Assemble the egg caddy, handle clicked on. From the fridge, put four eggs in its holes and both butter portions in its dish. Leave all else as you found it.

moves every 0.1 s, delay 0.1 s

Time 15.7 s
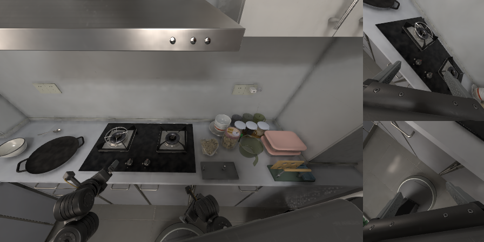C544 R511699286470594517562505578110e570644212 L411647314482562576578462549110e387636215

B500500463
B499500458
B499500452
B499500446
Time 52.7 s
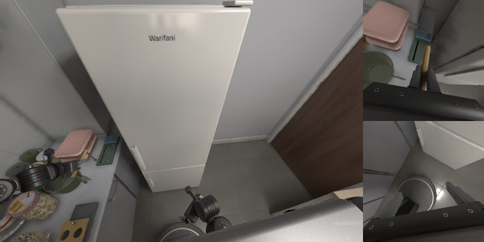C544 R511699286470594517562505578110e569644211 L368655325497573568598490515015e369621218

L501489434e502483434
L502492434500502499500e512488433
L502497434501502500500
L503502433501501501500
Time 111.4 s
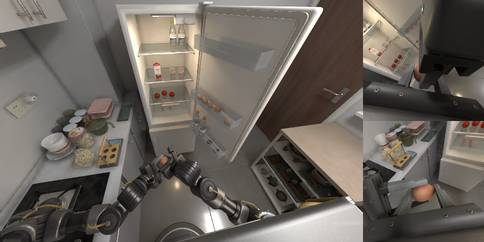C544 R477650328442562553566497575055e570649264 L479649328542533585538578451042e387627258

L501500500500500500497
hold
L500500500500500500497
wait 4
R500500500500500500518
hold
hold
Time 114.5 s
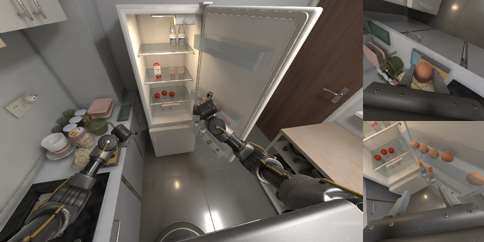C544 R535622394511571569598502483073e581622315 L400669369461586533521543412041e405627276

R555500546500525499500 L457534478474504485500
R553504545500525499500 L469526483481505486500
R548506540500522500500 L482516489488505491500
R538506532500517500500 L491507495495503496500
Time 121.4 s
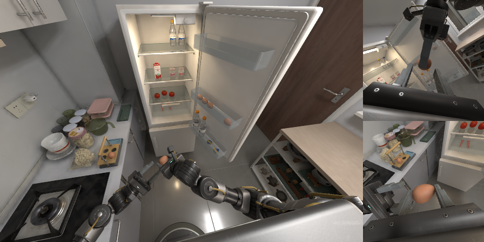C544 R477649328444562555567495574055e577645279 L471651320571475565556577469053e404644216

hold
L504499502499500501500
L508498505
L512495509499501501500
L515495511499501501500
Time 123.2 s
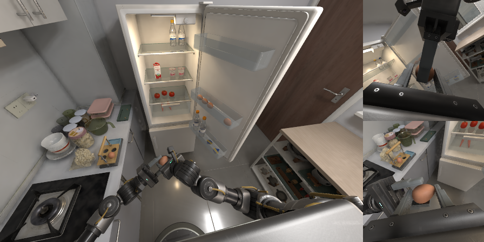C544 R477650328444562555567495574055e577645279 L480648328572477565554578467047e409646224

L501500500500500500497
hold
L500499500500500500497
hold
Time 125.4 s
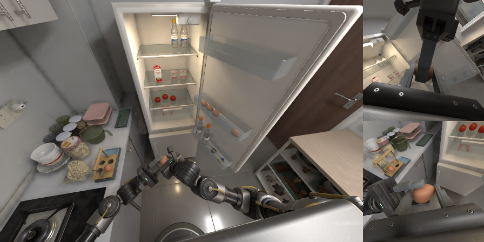C544 R477650327443562554567496574055e577645276 L480649327573478565554577467041e409646221

hold
hold
hold
hold
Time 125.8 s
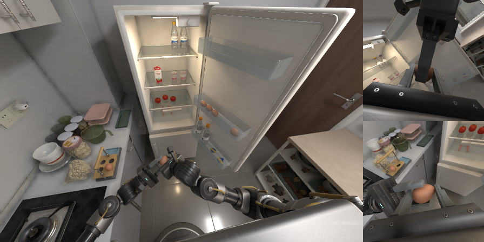C544 R477649328443561555567496574055e576645279 L480648328573477565554578467041e409646224

hold
hold
hold
hold
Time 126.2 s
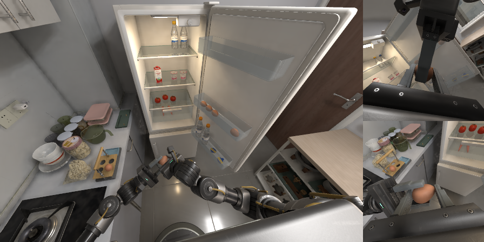C544 R477649328443561555567496574055e576645280 L480648328573477565554578467041e408646224

R500500501500500500500 L500500501
hold
hold
hold
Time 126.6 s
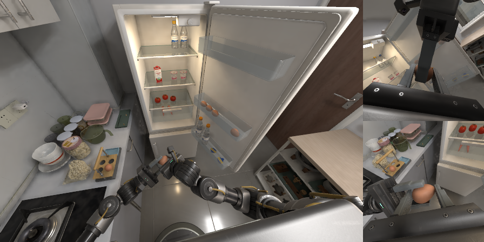C544 R477649328443561555567496574055e577645279 L480648327573477565554578467041e409646223

hold
hold
R500501500500500500518
hold
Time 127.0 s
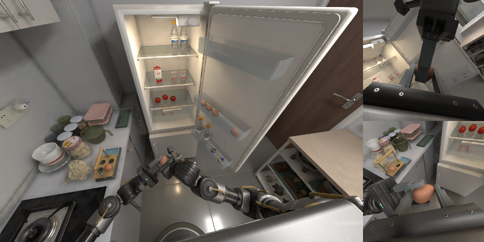C544 R477649328443561555567496574055e577645279 L480648328573477565554578467041e409646223

hold
hold
R500499500 L500500501
R506493497 L494505507
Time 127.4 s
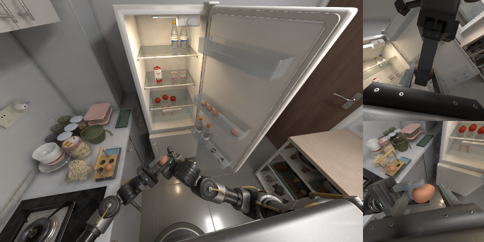C544 R477649328443561555567496574073e577645279 L480648328573477565554578467041e409646224

R513486494 L486512514
R515483499499502501500e504502494 L482513520499498503500
R512484508497504502500e480514461 L482511521498495505500
R512487514496506503500e451521429 L482508521498493507500
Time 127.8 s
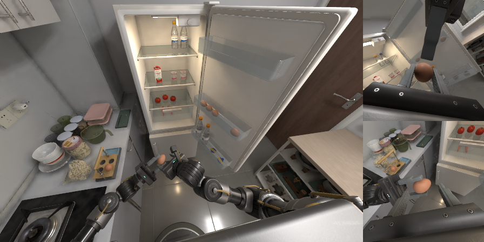C544 R481645327443561555568496574073e579645279 L475652332572478566553578467041e407646227

R515491515495507502500e435516424 L481508519498493508500
R517493516495508502500e439505446 L481506520498493508500
R524488529495513503500e465498490 L473507531496489511500
R535483547494519504500e494496531 L462509545494483517500
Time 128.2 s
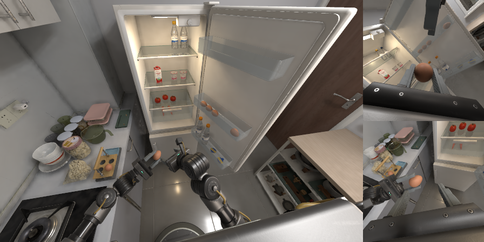C544 R486640332446563556574503567073e556650253 L468655341568487573548582470041e406645231

R546478558495524505500 L452508553492479520500
R549477557496527505500 L447507553491479520500
R551476552497528504500 L443505546490479519500
R552476549498529504500 L438503542490478518500
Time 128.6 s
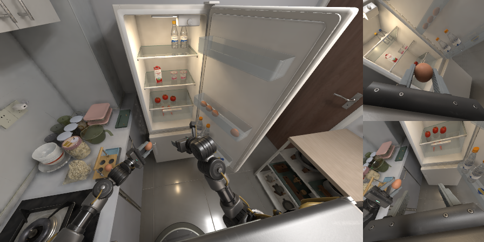C544 R501633351461565566590513541073e561648271 L450658359548510587534590471041e403643237

R553478547498530505500 L435502538489478516500
R555481547498531505500 L433503535487479515500
R556484548497531505500 L432502531486479514500
R557487548495531505500 L430501526485478513500
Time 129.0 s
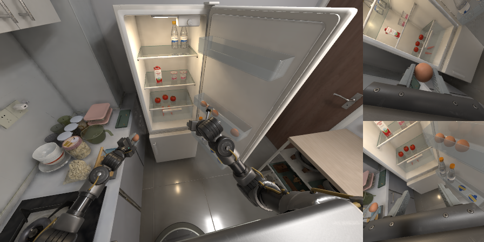C544 R523624372487565575598519501073e578638295 L424660375516532593522591465041e401639248

R555492547492531505500 L429502519484478510500
R553496547490530505500 L426502512483479508500
R550503549486529503500 L425504504481479505500
R547510550482527502500 L426505497478479502500
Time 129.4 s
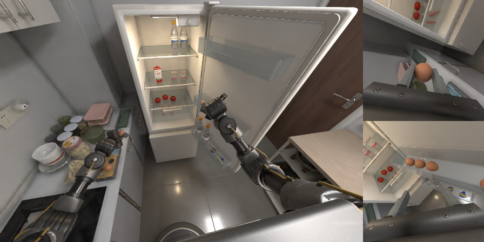C544 R545620392513572568588523458073e582626310 L395661383484552584521585452041e397633259

R537512542482522501500 L431509487476481498500e495480528
R526512532484516501500 L435512478474483493500e497480528
R513508518490508500500 L451519467474488487500e500483524
R505503506496503500500 L465521459475492482500e500482523
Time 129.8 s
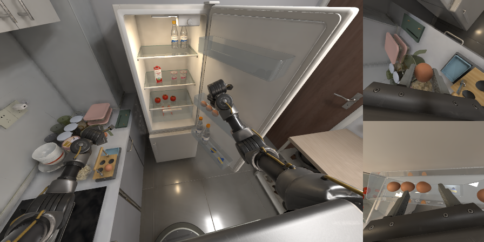C544 R561624409530586541569511428073e575612323 L367664378467576556538566435041e394625270

L483526454477500478500e500484519
L497528454479506475500
L511530457483513474500
L519529461487517474500
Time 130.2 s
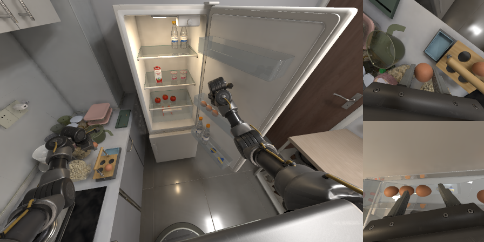C544 R563625411531587537566508426073e574610326 L358674361490596528553529420041e394618278

L521524468491517478500
R499500500 L518517476494514483500
L511509485497509490500
L505503493
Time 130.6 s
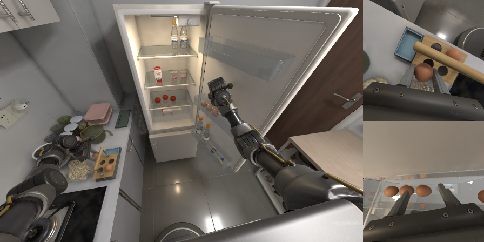C544 R562625411531587538567508426073e574610326 L365684348524596513539503408041e388609281

hold
hold
hold
R500504500499502500497 L502503500
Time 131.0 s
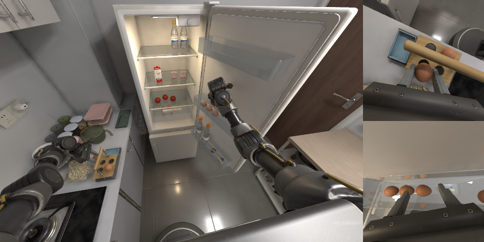C544 R562625411531587538567508426073e574610326 L366685347528595511536500407041e386608282

R500509501497505500500 L504507500
R500515503496509500497 L506511500
R500520504496511501500 L506514501
R500522503495512501497 L505514501
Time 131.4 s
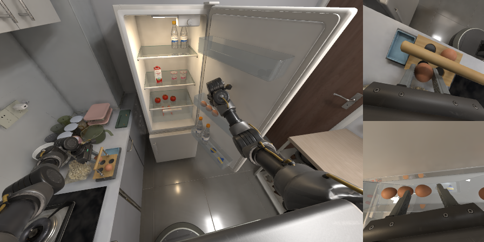C544 R562629412533589532562506421067e572608327 L368687347528595511536500407041e387609282

R499520502495511501500 L502513501
R499516501497507500500 L500510500500500500500
R500512500 L499508500
R501510498500501500500 L500506500e502500502
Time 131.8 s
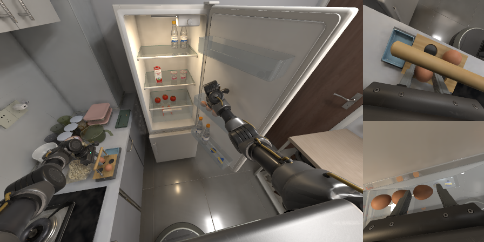C544 R562637413537590522549501413064e568604329 L369693347529595511536500407041e388608283

R501509497 L501504500e504503501
R501510498 L500502499e502503500
R500510499 L500502499e501502500
R500508500 Le501502500
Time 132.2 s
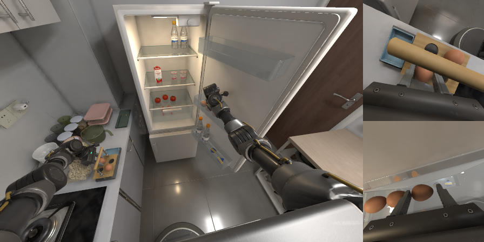C544 R562641412537590521549501413064e567606329 L369694347529595511536500407041e388608284

R500505500
R500503500
hold
hold
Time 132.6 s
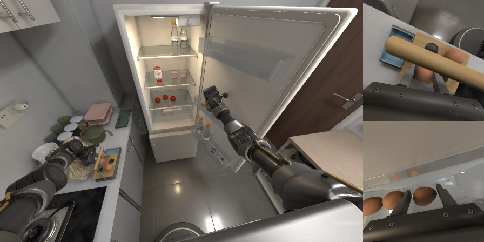C544 R562643412537590521549501413064e567607328 L369695347529595511536500407041e388608283

hold
hold
hold
hold
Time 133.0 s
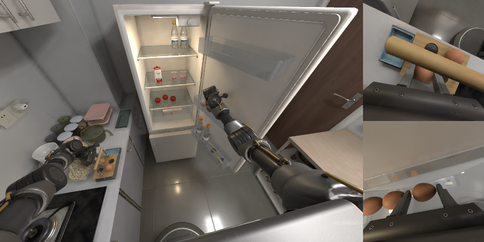C544 R562644412537590521549501413064e567607328 L369695347529595511536500407041e388608283

hold
hold
hold
hold
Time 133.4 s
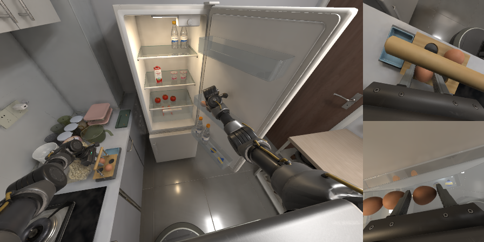C544 R562643412537590522549501413064e567607328 L369695347529595511536500407041e388608283

hold
hold
hold
hold
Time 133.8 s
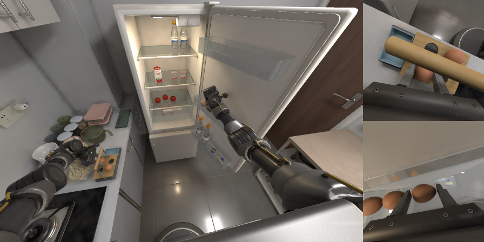C544 R562643412537590522549501413064e567607328 L369695347529595511536500407041e388608283

hold
hold
hold
R500500500500500500497 L500501500500500500512
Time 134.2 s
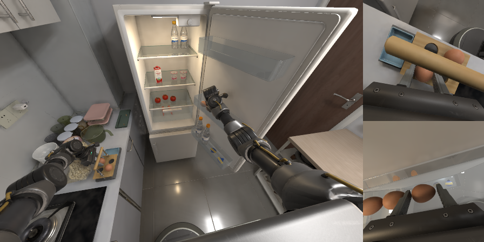C544 R562643412537590522549501413064e567607328 L369695347529595511536500407041e388608283

hold
L500500501
R500500500500500500497 L500500501
hold
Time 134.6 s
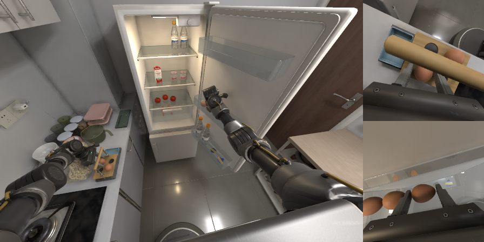C544 R562644412537590521549501413058e567607328 L369695347529595511536500407053e388607284

R501500500500500500497
hold
R500500500500500500497
hold
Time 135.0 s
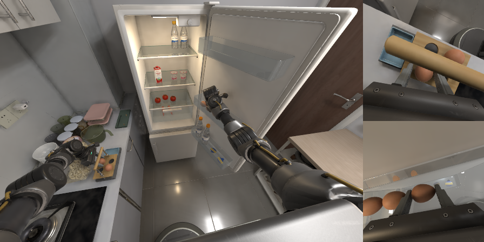C544 R562644412537590521549501413056e567607328 L369695347529595511536500407053e388607284

hold
R501498500 L500498500
R501493500 L499492500
R501485500 L497483500500500501500
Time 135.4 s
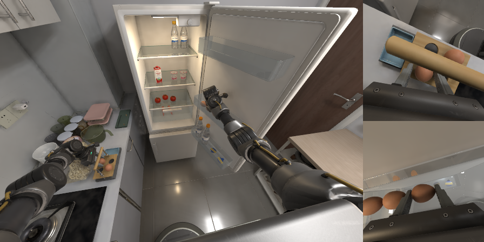C544 R562643412537590521549501413056e567607328 L369694347529595511536500407053e388607284

R500477500501500499500 L492473499502498503500e502515489
R499469500504500495500 L488467499504495507500e506522485
R497464500509500486500 L483465501509489513500e512530481
R495463500513497479500 L482463505513486518500e520536477
